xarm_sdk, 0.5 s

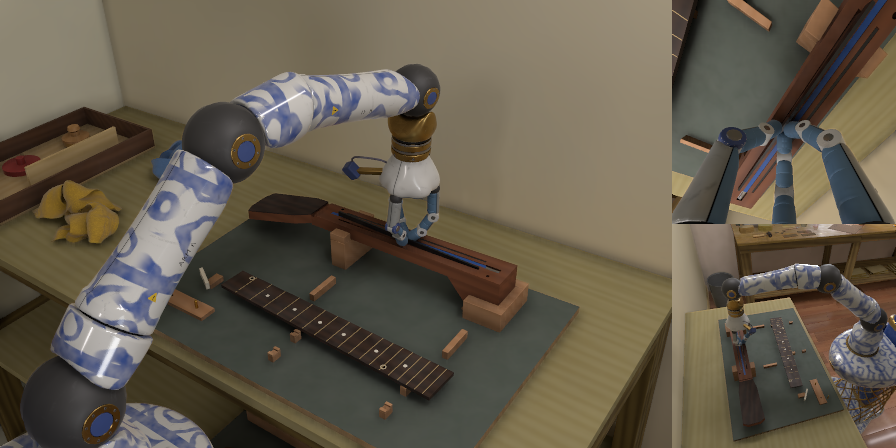R 636 -72 102, 1 5 -100, 100 2 1, 2, tips 0 -11 146, 7 4 146, -6 4 146. Base. Camera -242 -632 777, 66 53 -53, 60 -80 -5
arm.set_servo_cartesian([636.4, -72.0, 101.9, 179.2, -3.1, 91.4])
arm.set_gripper_position(11)
arm.move_thumb(0.0, -11.5, 146.5)
arm.move_index(6.8, 4.5, 145.9)
arm.move_middle(-5.9, 4.0, 145.9)
base.move(0.0, 0.0, 0.0)

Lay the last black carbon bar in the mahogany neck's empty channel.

arm.set_servo_cartesian([636.3, -71.9, 101.9, 179.2, -3.1, 91.4])
arm.set_gripper_position(45)
arm.move_thumb(0.0, -14.3, 146.0)
arm.move_index(9.3, 5.8, 145.2)
arm.move_middle(-8.5, 5.4, 145.3)
base.move(-0.2, -0.1, 0.0)
